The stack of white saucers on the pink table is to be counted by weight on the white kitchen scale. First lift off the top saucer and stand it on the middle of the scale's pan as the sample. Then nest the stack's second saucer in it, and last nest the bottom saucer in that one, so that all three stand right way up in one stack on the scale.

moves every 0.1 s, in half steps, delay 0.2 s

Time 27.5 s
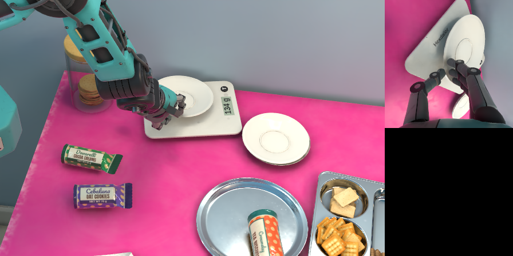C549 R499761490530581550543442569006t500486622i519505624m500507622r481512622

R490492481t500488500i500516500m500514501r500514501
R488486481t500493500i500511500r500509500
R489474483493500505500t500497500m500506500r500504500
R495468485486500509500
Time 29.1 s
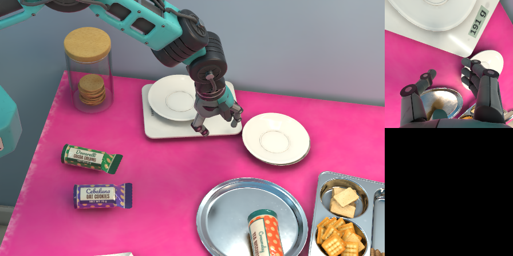C549 R526754477517597514583478551044t500470622i519528623m500529623r481529623

R560532488495514505500
R540530492
R522516494
hold
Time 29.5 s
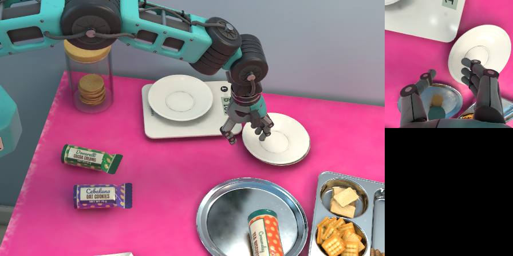C549 R541759474512599505592487538044t500470622i519528623m500529623r481529623

R502500500
hold
hold
R501500506
R503502513
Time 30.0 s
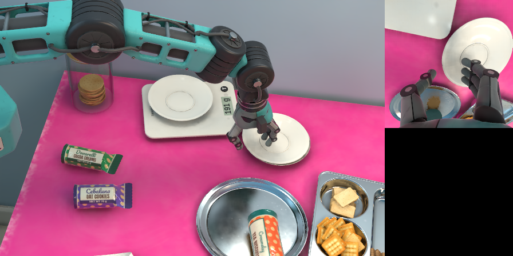C549 R544761474513599505592486538044t500470622i519528623m500529623r481529623

R502510511
R501518504
R500522500
R500524500
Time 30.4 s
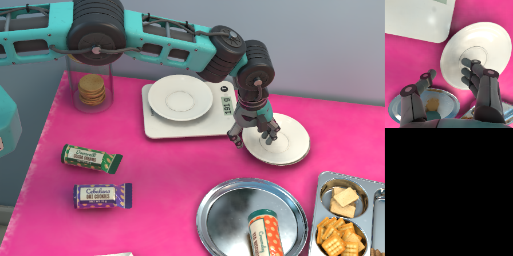C549 R544763476513599505592486538044t500470622i519528623m500529623r481529623

R500518500
R500512500
hold
hold
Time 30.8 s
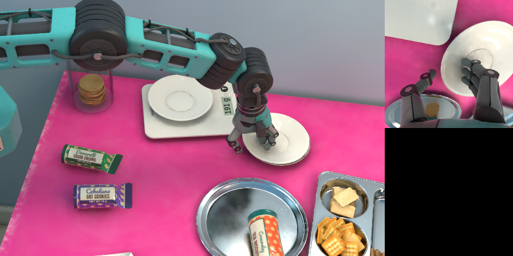C549 R544767476513599505592486538044t500470622i519528623m500529623r481529623

hold
Rt500503500i500496500m500497500r500496500
Rt500505500i500495500m500495500r500495500
Ri500495500m500495500r500495500
Rt500505500i500495500m500495500r500495500
Rt500505500i500495500m500495500r500495500
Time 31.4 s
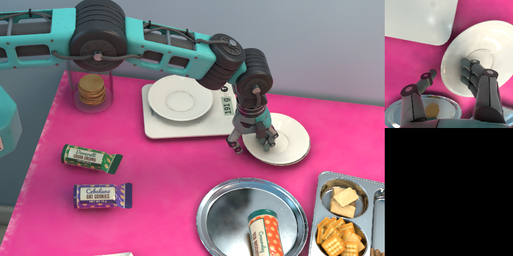C549 R544767476513599505592486538041t500471622i519526623m500527623r481527623

Rt500505500i500495500m500495500r500495500
Rt500505500i500500499m500495500r500499500
Rt500505500i500501500m500495500r500501500
Rt500505500m500495500
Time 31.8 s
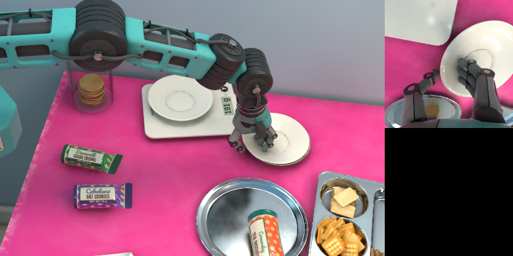C549 R544767476513599505592486538030t500476622i519522624m500521623r481522623

Rt500505500m500495500
Rt500500501m500495500
Rt500499500m500494500
Rm500493500
Rm500493499
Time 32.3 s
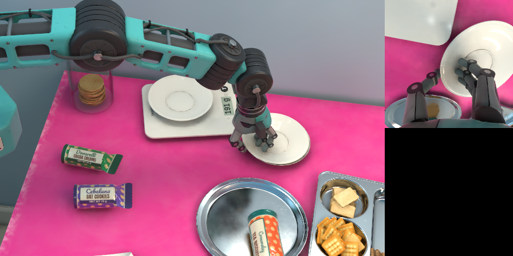C549 R544767476513599505592486538021t500480622i519523623m500516624r481523623

Rm500492499
Rm500491499
hold
Rm500491499
R498504500500500502500m500490498
Rt500507498i500497499m500493497r500497499
Rt500512496i500494498m500490495r500494498
Rt500517494i500492498m500488495r500492498
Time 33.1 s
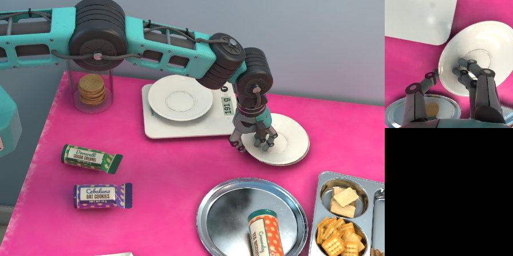C549 R544767476513599505592486538020t500477622i519523623m500512626r481523623

hold
hold
R496502499t500514495
R492500498
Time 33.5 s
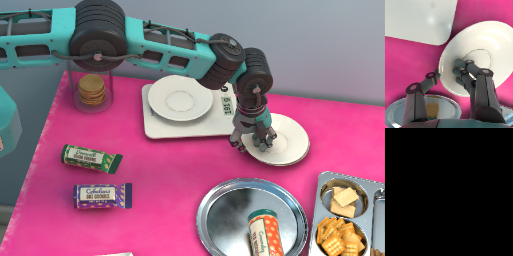C549 R544767476513599505592486538018t500480622i519517622m500513624r481518622

R489498496
R487498495500500500500
R489494496504500489500
R491492496509500477500m500485494
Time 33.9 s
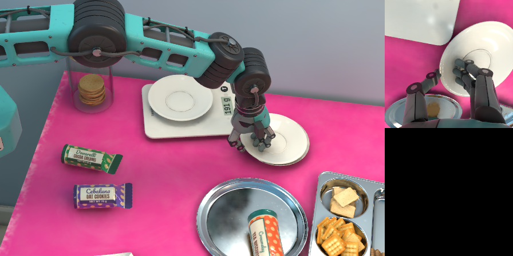C549 R543767475513599505591486538017t500481622i519517622m500513625r481517622

R491490496512500472500t500511496i500495499m500483493r500496499
R491492496512500470500t500508498i500497500
R493490496513500468500i500498500m500484494r500498500
R493490496515500468500t500506498i500498500r500498500
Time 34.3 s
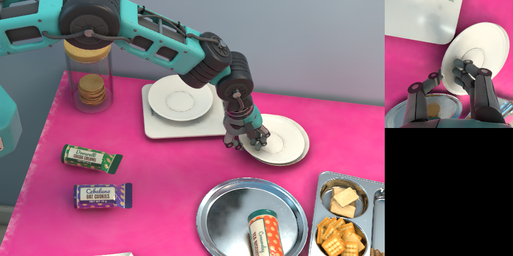C549 R542765475527596511588470537009t500487619i519515621m500511624r481515621

R493492496515500468500t500506498m500488496r500498500
R492494498513500468500t500507498i500498500r500498500
R492494498513500468500
R493494496515500468500t500507498i500498500m500490496r500498500
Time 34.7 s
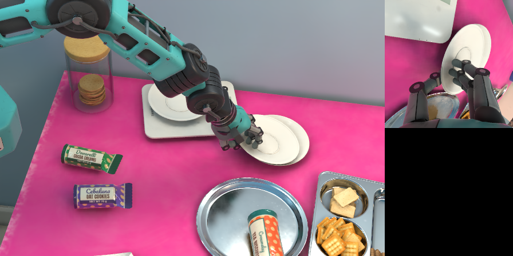C549 R540763474549585520578447532001t500489619i519512621m500505623r481512621

R493494496515500468500m500489496
R495492497512500470500t500506498i500498500m500488495r500498500
R498480500508500481500t500506498m500487495
R504462501i500498499m500487494r500498500
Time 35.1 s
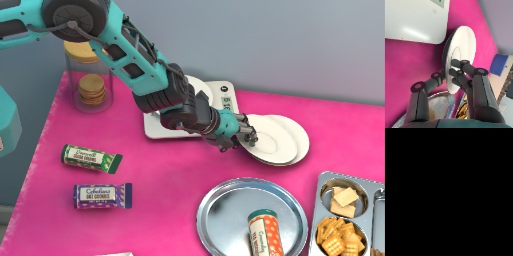C549 R539762474567569528564428526000t500491619i519510621m500505624r481510621

R509436504500500498500t500507498
R511420504m500487494
R511414504i500499500r500499500
R511414504i500498500m500486493r500498499
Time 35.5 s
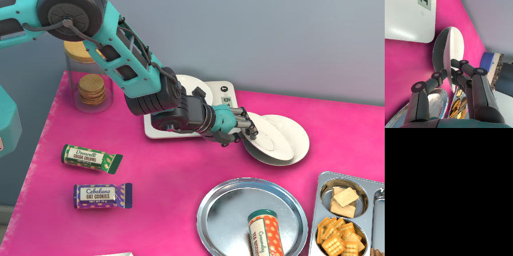C549 R540754474573562530557422524000t500492619i519508621m500504624r481509621

R509428504i500496499
R507450504
R504470503
hold
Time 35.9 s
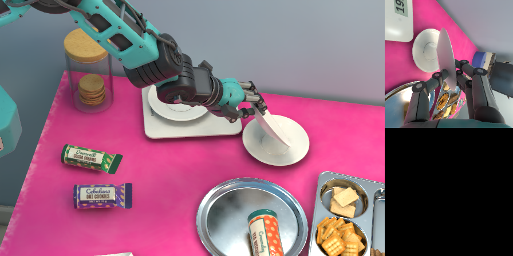C549 R542737475572562530557422524000t500492619i519509622m500504625r481509621

hold
hold
R488500510500494500500
R473498521500486500500
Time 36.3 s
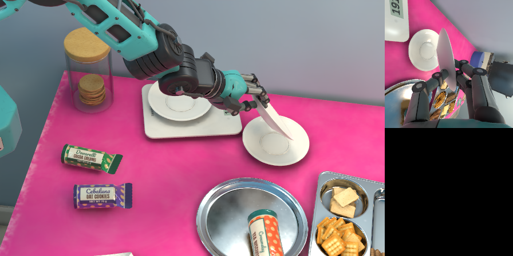C549 R542733475572562530558422524000t500492619i519509622m500504625r481509621

R457498532500480498500t500505499i500496498m500485492
R442498541500474498500
R430498551502468500500
R426498554502464500500
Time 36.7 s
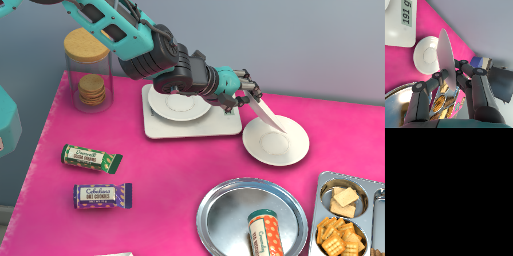C549 R537733479570562536555422529000t500492620i519509621m500504625r481509621

R427500554500464500500
R427504554500464500500
R432508553502466500500
R439514547502470500500
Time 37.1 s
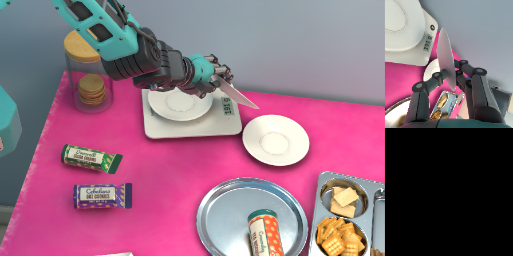C549 R522733490559562552546422541000t500492620i519508621m500504625r481509621

R445522540500472500500
R449532530500476502500
R461538510497484504500
R471540490495492503500
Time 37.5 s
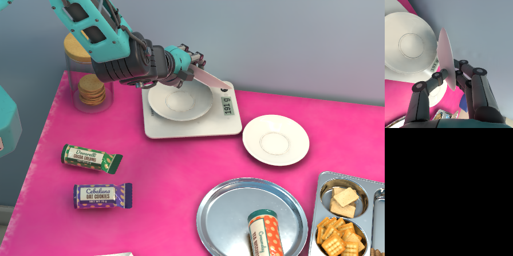C549 R508736501546562564536422551000t500492620i519508621m500504625r481509621

R480542479493498505500
R484542476491500506500
R488542481488500508500t500507498i500497499m500484492r500497499
R489542483488500508500r500499500
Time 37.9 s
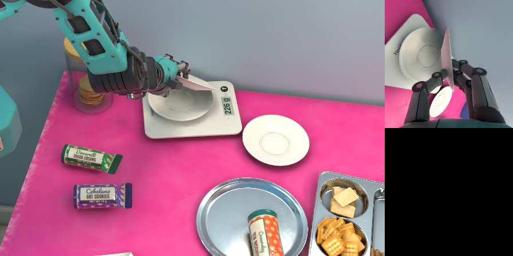C549 R501745501539566565534425556000t500491620i519507621m500503625r481508621

R494536491491500506500
R495530493491500506500t500509496i500499500m500485492r500499500
R497528495491500504500
R498522498493500503500
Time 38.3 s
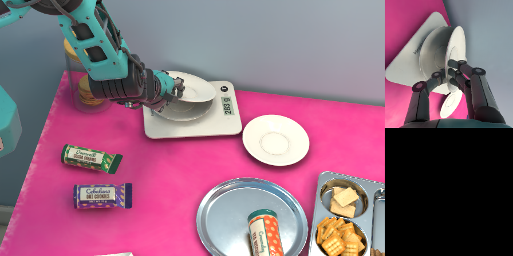C549 R499753497536572559538431561000t500490622i519505620m500503624r481506620

R500512498495500503500
hold
hold
hold
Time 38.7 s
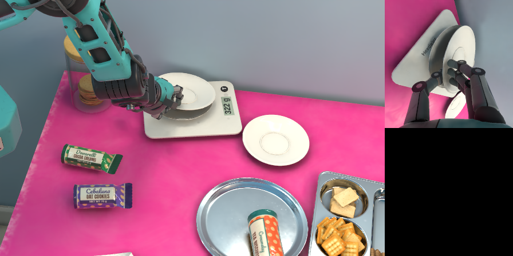C549 R498758496534576556539435565000t500489622i519505620m500503624r481506620

Rt500505498m500493497
R500498500t500501500m500499500
R498496498t500499500i500501500m500501500r500501500
R498496498
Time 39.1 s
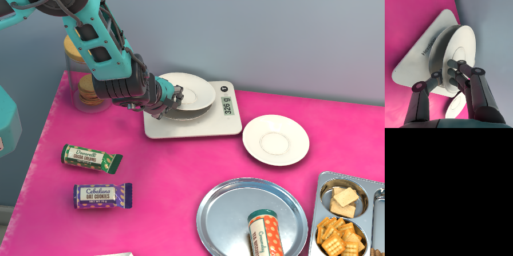C549 R499758496533576556540435565000t500489622i519505620m500503625r481506620

R497496495t500499499i500502500m500501499r500502500
R495496493i500502500r500502500
R494496491t500496500i500506501m500505500r500506501
R494496489t500492499i500511502m500511499r500511502
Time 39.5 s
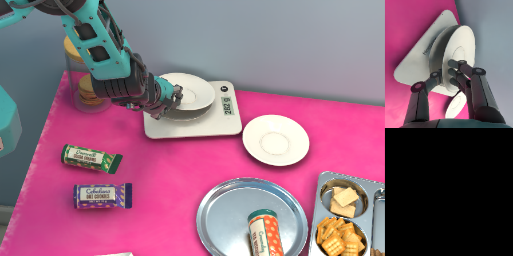C549 R498757495533576555540435565003t500487622i519506620m500504624r481507620

R492494488t500488499i500515502m500516499r500515502
R491494486t500484498i500516502m500517499r500516502
R489490483t500482498i500516501m500516500r500515501
R488488481t500487500i500515501m500514500r500514501
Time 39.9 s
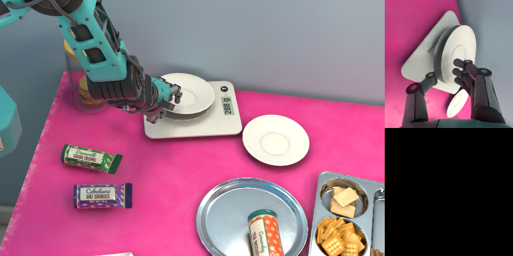C549 R496756493533576555540435565023t500478622i519517622m500515623r481518622

R493484486493500505500t500491500i500514500m500513500r500514500
R497484493486500509500t500492501i500513500m500513500r500513500
R498480500477500514500
R500480500472500517500i500504500r500504500
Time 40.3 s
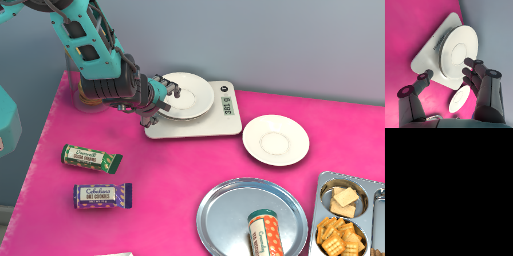C549 R495753490532579553541438567054t500464621i519535623m500532623r481535623

R505490507470500518500t500498500i500501500
R511504515470500518500i500499500r500499500
R514514523467498520500
R516520524468500518500
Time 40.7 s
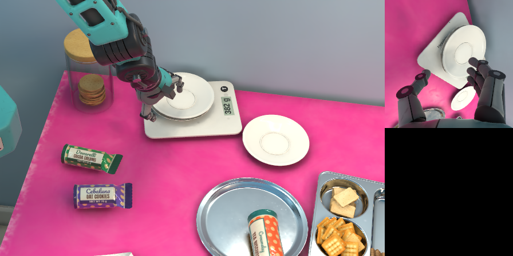C549 R495751490522591536547458577065t500459622i519540623m500539623r481541623

R517522526470500518500
R516518524472500517500
R512516519477500514500
R507512514484500509500
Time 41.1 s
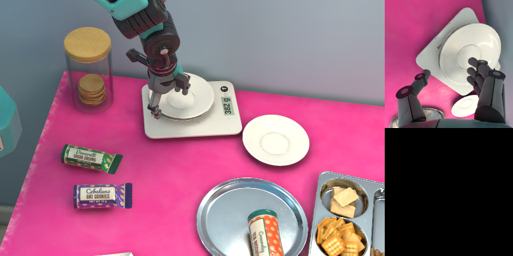C549 R498755495508598515551483584065t500459622i519540623m500539623r481540623

hold
R502502502
hold
hold
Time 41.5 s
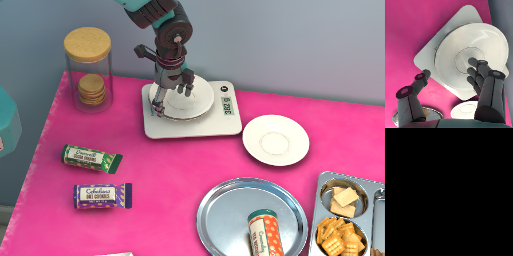C549 R499757497503600506552494585065t500459622i519540623m500539623r481540623

hold
R500504500
R500510500
R500512500
R500512500
R500512500
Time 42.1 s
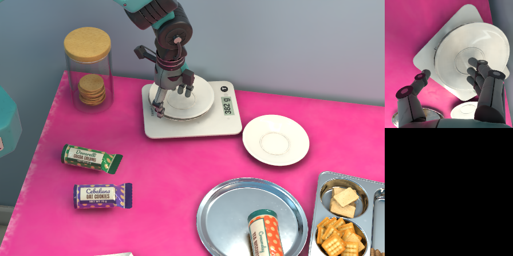C549 R499758497503600506552493585065t500459622i519540623m500539623r481540623

R500512500
R500512500
R500512500
R500510500
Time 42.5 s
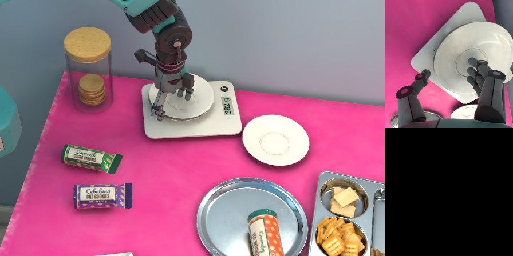C549 R499761497503600506552493585065t500459622i519540623m500539623r481540623

R500508500
R500508500
R500508500
R500508500
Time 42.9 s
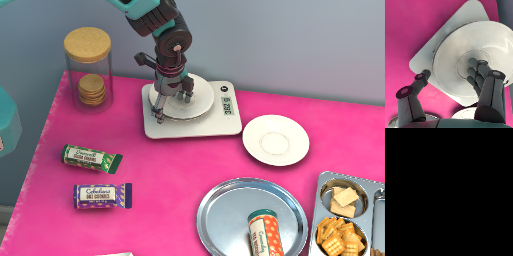C549 R499763497503600506552493585065t500459622i519540623m500539623r481540623

R500506500
R500500500
hold
hold
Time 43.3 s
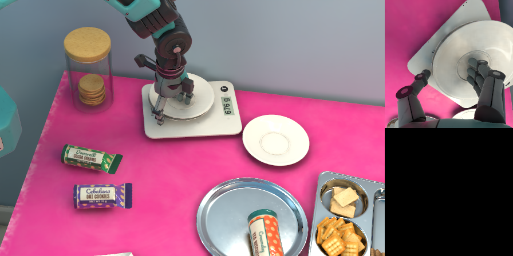C549 R500764497504600506552493585065t500459622i519540623m500539623r481540623

hold
hold
hold
hold
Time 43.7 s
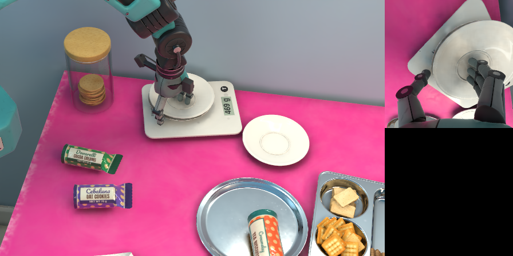C549 R500764497503600506552493585066t500459622i519540623m500539623r481540623

R498502500
hold
R500504500
hold
